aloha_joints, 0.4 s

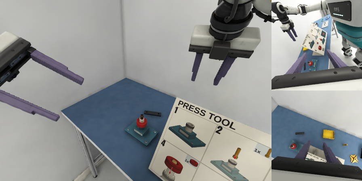R joints 108 32 -77 91 -99 107 76, 549 -182 1199, 40 -15 -90, -34 -94 0, 55. L joints 53 58 -12 109 126 -94 118, 382 187 1222, 3 -84 -54, -88 23 -40, 88. Torso joints 402. Base. Camera 159 8 1392, 84 8 -54, 9 -100 0
[0.926, 1.012, -0.210, 1.900, 2.192, -1.640, 2.068, 0.69, 1.889, 0.551, -1.343, 1.592, -1.735, 1.870, 1.322, 0.43, 0.402, 0.000, 0.000, 0.000]

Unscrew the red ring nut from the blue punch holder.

[1.182, 0.785, -0.538, 1.750, 1.941, -1.768, 1.919, 0.63, 1.890, 0.551, -1.342, 1.590, -1.734, 1.870, 1.321, 0.43, 0.402, 0.000, 0.000, 0.000]
